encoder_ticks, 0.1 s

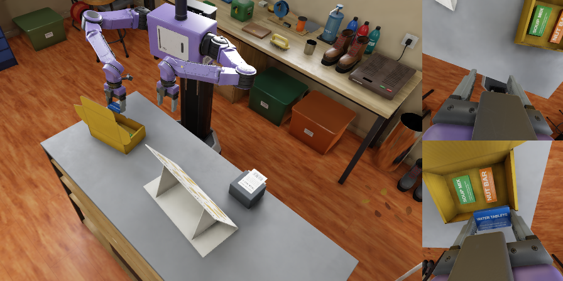R joints 106 23 72 91 -56 -90 92, 537 -53 957, 13 -1 -99, 0 -100 1, 73. L joints 103 58 86 125 -53 -108 102, 428 178 1002, 14 0 -99, 0 -100 0, 71. Torso joints 739. Base. Camera 1330 909 2065, -59 -31 -75, -52 85 6
3252,2314,2870,3086,1410,1019,3097,73,3217,2706,3031,3475,1445,817,3209,71,739,0,0,2048

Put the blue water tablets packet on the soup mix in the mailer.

3191,2168,2886,2880,1405,1024,3043,72,3216,2706,3031,3476,1445,818,3209,71,740,0,0,2048
